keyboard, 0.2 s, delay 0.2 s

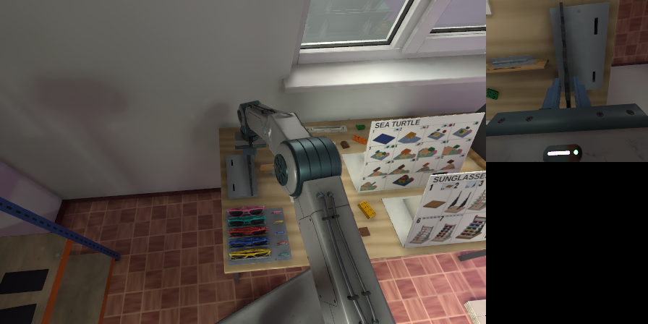R 26 747 513, 0 100 -1, -100 0 -9, 20. Base. Head 63 57. Camera 871, 0 84 54, 100 0 0

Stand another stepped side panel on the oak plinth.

-
